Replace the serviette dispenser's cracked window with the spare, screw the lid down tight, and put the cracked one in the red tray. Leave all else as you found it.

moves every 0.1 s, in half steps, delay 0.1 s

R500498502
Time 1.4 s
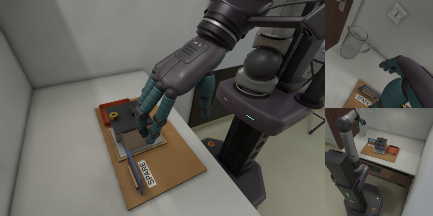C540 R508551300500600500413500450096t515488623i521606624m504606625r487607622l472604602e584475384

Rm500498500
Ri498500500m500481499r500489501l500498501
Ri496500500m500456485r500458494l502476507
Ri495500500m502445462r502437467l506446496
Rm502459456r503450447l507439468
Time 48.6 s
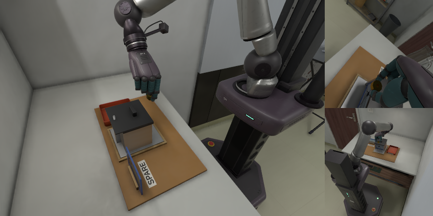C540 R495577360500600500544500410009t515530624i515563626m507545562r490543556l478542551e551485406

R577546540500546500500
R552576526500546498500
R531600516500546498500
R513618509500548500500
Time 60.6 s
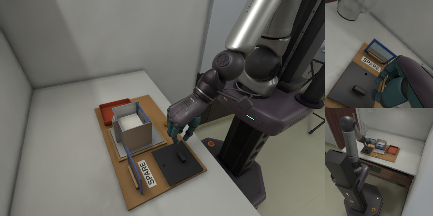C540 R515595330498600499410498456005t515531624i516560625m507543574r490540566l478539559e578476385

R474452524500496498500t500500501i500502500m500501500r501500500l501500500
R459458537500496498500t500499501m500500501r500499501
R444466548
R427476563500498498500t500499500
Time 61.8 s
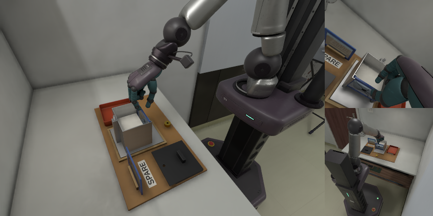C540 R486585355500600499411500454006t515532625i516561625m506543574r490540566l479539559e572477398

hold
hold
R502512502
R502526502t500506500i500497501
R502534502
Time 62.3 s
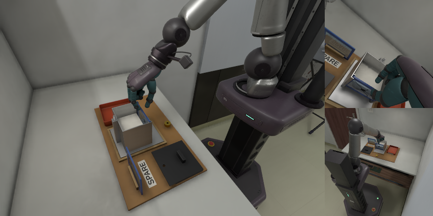C540 R486586355500600500411499454006t515532625i516561625m506543574r490540566l479539559e571477398

R502534500t500506500i500495500
R502522500t500505500i501493500
R502510500502498500500t500505500i501493500
Rt500505500i501494499
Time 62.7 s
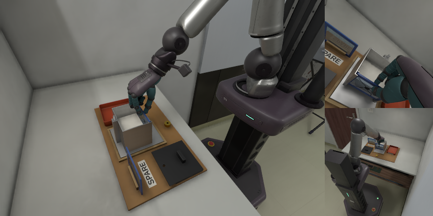C540 R486592355500600500411500454000t515539625i516556627m506543574r490540566l479539559e567478398

Rt500504498i501494498m500500499r500501499
Rt500507497i501492497m500500497r500500497l500500498
hold
R502496502t501510497i502490497m500500497r500500497l501500497
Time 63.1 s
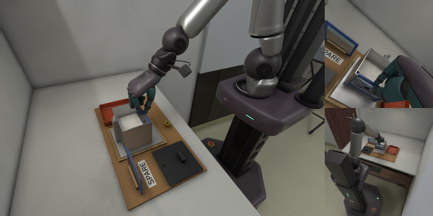C540 R486592355500600501412500453000t515539624i516554626m506544572r490540564l479539558e566478398

R502488502m500500497r500500497
R502474502t501509497m500500497r500500497l501501497
R500456500
R500438500i501490497m500500497r500500497l500501498
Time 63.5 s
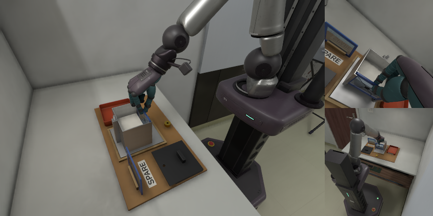C540 R486589355500600501412500453000t516540625i517554626m506544569r490540561l479539555e568478398

R502426500
R502418502
R502416500i501491497m500501498r500501499l500501499
R502426500
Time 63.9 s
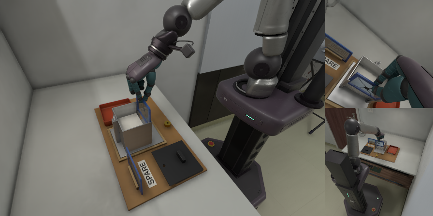C540 R486577355500600501412500453000t516539625i517553626m506544566r490540559l479540553e577476397

R502442500
R500462502i501493498r500501499
hold
hold
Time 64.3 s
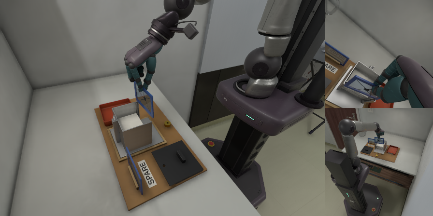C540 R486567355500600501412500453000t515539625i517552626m506545565r490541558l479541553e584475394

hold
hold
hold
hold
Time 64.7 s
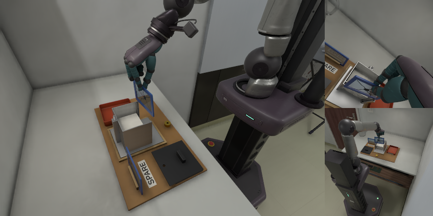C540 R486567355500600501412500453000t515539625i517553626m506545565r490541558l479541553e584475393

hold
hold
R498498504498506500500
R493498508500512500500
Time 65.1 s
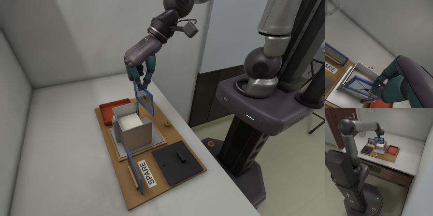C540 R486567355500600501412500453000t515539625i517553626m506545565r490541558l479541553e584475393

R485498513500522500500
R479498517500530502500
R473498518500538502500t503510497r499501499
R469498520500544502500
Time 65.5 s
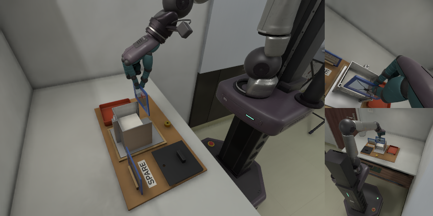C540 R483567357500600500406500466000t515539625i517553626m506545565r490541558l479541553e584475393

R468498522502546502500
R466496524502548502500
R466496524502548504500
R466496524500548504500
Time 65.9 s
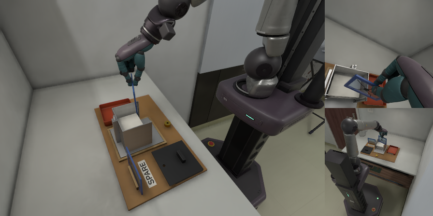C540 R478567361499600501400499492000t516539625i517553626m506545565r490542557l478541552e580475393

R466496524500548504500
R468496524502548502500
R468498524502548502500
R468498522502548502500
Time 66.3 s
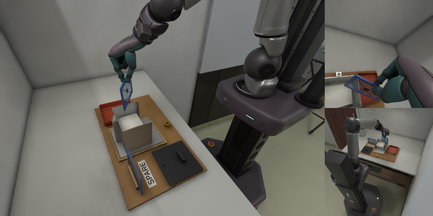C540 R472566365498600502402498520000t516539625i517553626m506545565r490542557l478541552e575476393

R468498522500548502500
R466498522500548502500e448514496
R468500522502548502500
R473506520502548502500
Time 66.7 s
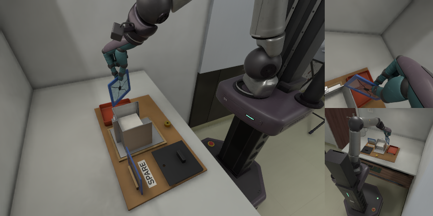C540 R466566368498600503412497547000t516539625i517553626m506545565r490542557l478541552e567478391

R479518517502548502500
R485532511502548502500
R491546507502548502500
R498558504502548502500
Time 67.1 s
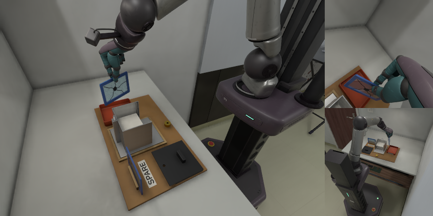C540 R462570371498600505429495570000t516539625i517553626m506545565r490542557l478541552e557481389

R500562502500546502500
R502566500500546502500
R502562500502544502500
R502558500502540502500e445536478
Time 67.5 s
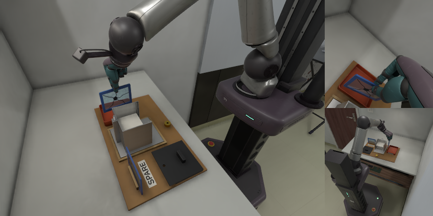C540 R462581371498600505452495587000t516539625i517553626m506545565r490542557l478541552e547486384

R502542502502532502500
R502530502500522502500
hold
hold
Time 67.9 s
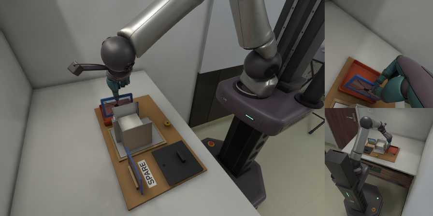C540 R462589371498600507468493595000t516539625i517553626m506545565r490542557l478541552e539492381

hold
hold
R502506502500498500500
R502516504500494500500
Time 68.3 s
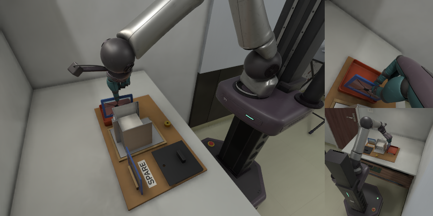C540 R462589371498600506469493595000t516539625i517553626m506545565r490542557l478541552e539492381

R502530504500494500500
R502540504500494500500
R502538504500496500500
R502530504t502508498i500495499
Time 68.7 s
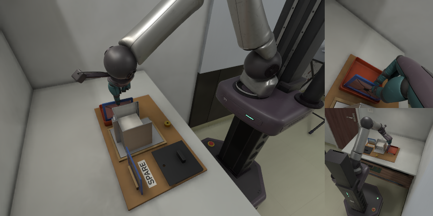C540 R462594372498600507466493594000t516539625i517553626m506545565r490542557l478541552e537493380

R502518504496496500500t501503499i500498499
R499510508490494497500t500499500i500501500
R493506520486492495500t500497500i500503501
R488508533480494493500t500496500i499506501
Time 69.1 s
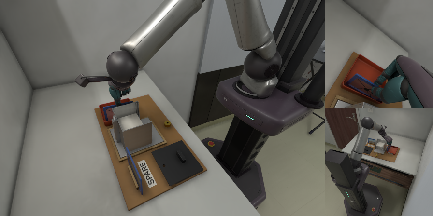C540 R462598372499600503463496593000t516537625i517552626m506545565r490542557l478541552e536494381

R483514543475494488500t500493499i499511499m500499504r500499504l500498502
R481516547467496486500t500495499i499508499m500500506l501498503e489506567
R481516543465496486500t500499500i500505499m500500506l501498503e487510571
R484516535467496486500i500501500m500501503r500500502l500500504
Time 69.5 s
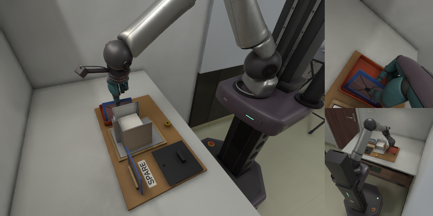C540 R459600379506599488461513591006t515531624i516561625m506544569r490541561l479539555e536494389

R488516529469496488500m500500502r500500502
R490518525469498488500m500500502r500500502l500501503
R490520523471498488500r500500502l501500502
R492522522473498488500m500500502r500500502
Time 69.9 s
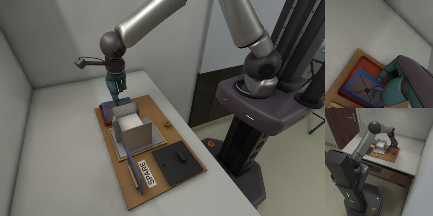C540 R457603383514594470461533586005t516532625i516561626m506544572r490541563l478540559e533496399

R493522520477498490500r500500502
R493522520477500490500m500499501
R493526520475500490500r500499501
R495530518477500490500r500499501
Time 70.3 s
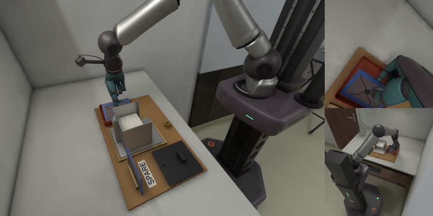C540 R455607386520588457463548579005t516532625i516561626m506544574r490541565l479539560e530500408

R497526514496500498500
R500514506518500507500e496496476
R502504498535500516500e504478444
R504500494541500521500t499499500i499501500
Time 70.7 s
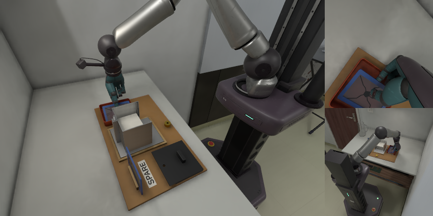C540 R454611388521587456463549579005t516532625i516561626m506543574r490540566l479539560e528504411

R504498494543500521500
R502496496543500521500t499498500i499502500
R502496498543500519500
R502496498543500519500t500497499i500503499
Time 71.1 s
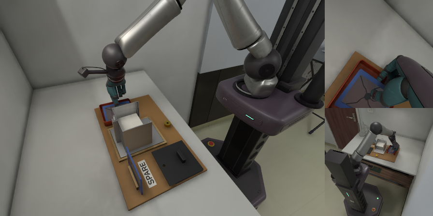C540 R454612388510597479459523588007t515531625i515563626m506543574r490540566l479539560e529500398

R502494500543500519500i500503499
R502492500541500521500e499504432
R502494500529500514500
R502496500i500500501
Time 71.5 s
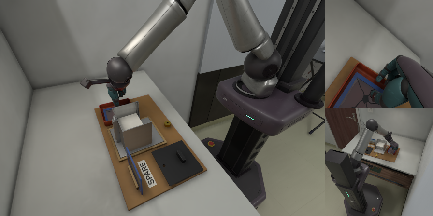C540 R454611389499600504458496590011t515528624i515565625m506543574r490540566l479539560e529499385

hold
Ri500499500
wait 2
Rt500500501
R502496500
R502486500500496500500
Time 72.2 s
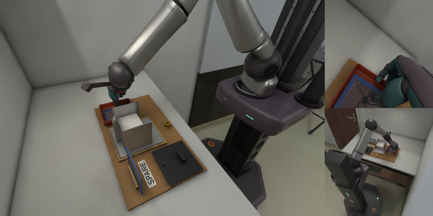C540 R454611389497600508458492590011t515528624i515565625m506543574r490540566l479539560e529499383

R500468502498490500500
R500436502496480498500
R502406502494472498500
R502382498492462495500
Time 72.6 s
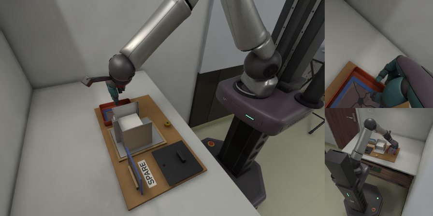C540 R454604389497600506451493587010t515528625i515565625m506543574r490540566l479539560e532496384

R504376494492458495500t501503499i500497500
R510388477492454495500t501506498i500497499m500500499r500500499e579452540
R517410457494452496500t500503500i500498500m500500501r500501500
R529440430496452496500t500503499i500498499m500500499
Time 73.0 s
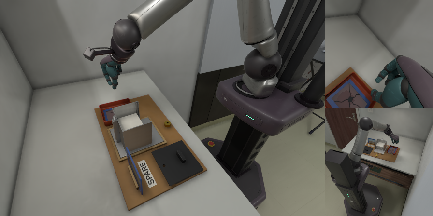C540 R455584387499600501431498572005t515532624i516562625m506543574r490540566l479539560e546486390

R537468408498452498500t500505499i500495499m500500497r500500497l500500497
R542486391498452500500t500498500i500502500m500501500r500499500l500500501
R546496385500450500500t500501500i500499500m500500501l501500500
R546498385500452500500t500503499i500497499m500500498r500501498l500501498
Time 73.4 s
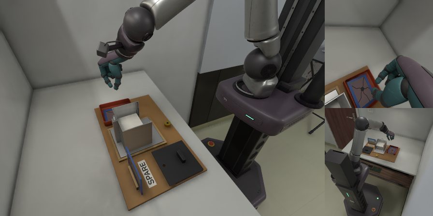C540 R460579371500600500413500550003t515534623i516561624m506544573r490540565l479539559e555482391

R546498383500452500500r500500497l501500497e516494495
R546498385498452500500m500500497r500500497l500500497
R546498383498452500500i500499500m500500497r500500497l500500498
R546500385498452500500t500501500m500500497l500500498
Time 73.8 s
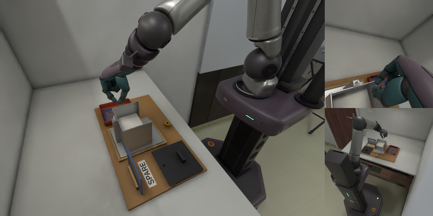C540 R468579350500600500403500523000t515538622i516557623m507544570r490540562l479539556e558481390

R546500383500452500500m500500497r500500497l501501498
R546500383500450500500t500494502i499505502m500500506r500501504l500499505
R546500387500452500500
R541508395498452500500e472510492
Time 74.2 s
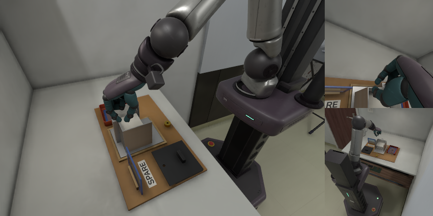C540 R476579330500600501400500493001t515535623i516559625m507543571r490540562l479539557e558481387

R537522404498452500500r500500502
R527544430498454500500
R519562453500458500500r500499501
R512564479500468500500
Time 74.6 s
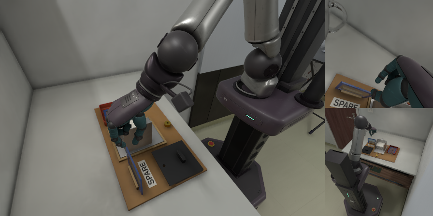C540 R482584314500600500406500466005t515532624i515561625m507544574r490541565l478539560e553483386

R507552492498478500500
R504530500498488500500
hold
R500502502
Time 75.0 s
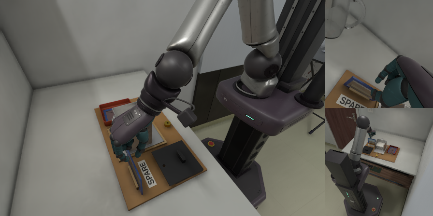C540 R483592312500600500411500454005t515532624i515561625m507544574r490540566l478539560e548486384

hold
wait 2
R502504502
R502512502
R502524502
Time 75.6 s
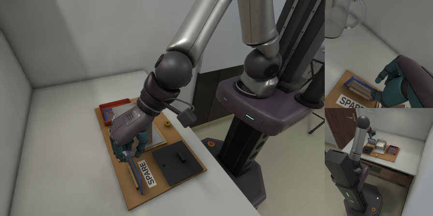C540 R483592312500600500411500454005t515532624i515561625m507544574r490540566l478539560e547486384

R502530502t500504500i501495500
R502528502
R502522502t500504500i501495500
Rt499504500i500495500
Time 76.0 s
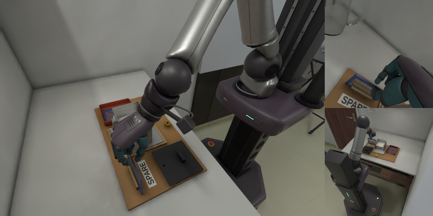C540 R483597312500600500411500454001t515535624i516558626m507544574r490540566l478539560e546487381

Rt499504500i500495500
R502500502t500504500i501495499
Rt501500500i500498499
Rt501505498i501494498m500500499r500500499l501501499
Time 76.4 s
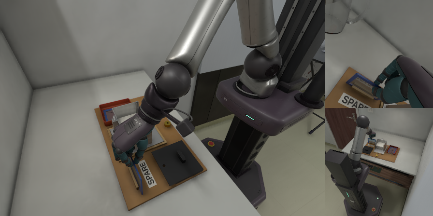C540 R483599312500600500411500454000t515538625i516554626m507544574r490540566l478539560e545487380

Rt501506498m500500497r500500497l501500497
R502494500i501494498l501500497
R502488500m500500497r500500497
R500474500m500500497r500500497l500500497
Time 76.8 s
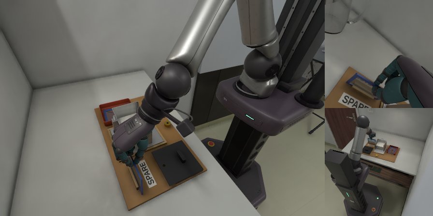C540 R483598312500600500411500454000t515538624i516553626m507544572r490540563l479539557e546487380

R500458502m500500497
R500450502
R502452502m500500497r500501499l500501499
R502466502
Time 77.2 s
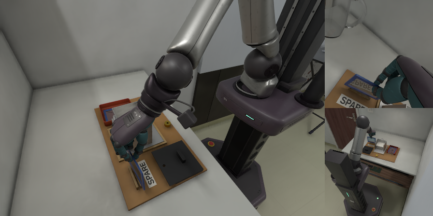C540 R483592312500600500411500454000t515538624i516553625m507544568r490540560l479539555e548486383

R502480502e499500516
Rr499501499l500501499e495502510
hold
hold
